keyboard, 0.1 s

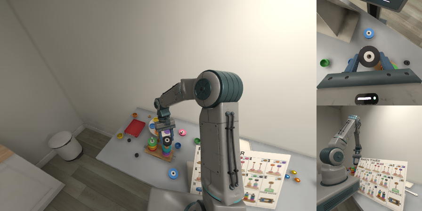R 52 605 397, 14 89 -44, -95 0 -30, 56. Base. Camera 780, 0 65 76, 100 0 0

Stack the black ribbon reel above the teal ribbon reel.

> a1 f2 x10
